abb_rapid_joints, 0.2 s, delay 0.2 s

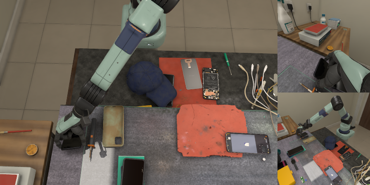R joints -11 46 -40 97 11 5 72, 630 -250 33, 50 7 -87, 15 -99 0, 46, tips 15 4 125, 15 87 125, 6 44 74, -10 40 65, -22 39 59. Camera 869 3 975, -44 -1 -90, -3 100 0
MoveAbsJ [-11.1,46.0,-40.4,97.1,11.3,5.4,71.7], vmax, fine, tool0;
g_MoveTo 46.4;
Set_thumb [15.2,4.1,124.8];
Set_index [15.5,87.5,125.4];
Set_middle [6.0,43.6,73.7];
Set_ring [-9.7,40.2,65.2];
Set_little [-21.6,39.5,59.0];

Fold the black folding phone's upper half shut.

MoveAbsJ [-11.2,45.2,-40.7,97.1,11.1,6.1,71.5], vmax, fine, tool0;
g_MoveTo 30.5;
Set_thumb [16.0,19.9,123.8];
Set_index [16.3,71.7,124.5];
Set_middle [6.0,43.7,68.4];
Set_ring [-9.7,40.1,60.0];
Set_little [-20.4,39.5,55.4];
